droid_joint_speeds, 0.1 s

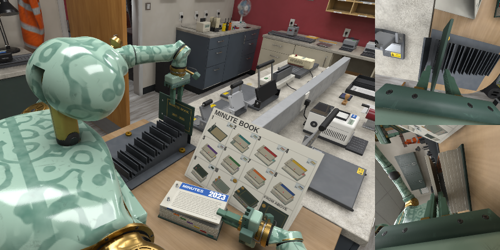R joints 76 32 -108 67 -26 86 -58, 440 -61 69, -37 92 -8, 4 -7 -100, 6. L joints 117 39 -119 50 -103 109 -107, 590 415 230, 0 0 -100, -98 -21 0, 32. Torso joints 369. Base. Camera -22 -406 715, 55 66 -51, 79 -60 8

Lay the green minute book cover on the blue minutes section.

[0.00, 0.00, 0.00, 0.00, 0.00, 0.00, 0.00, 1.00, -0.03, 0.03, 0.01, 0.05, 0.00, -0.05, 0.05, 0.71, 0.000, 0.000, 0.000, 0.00]
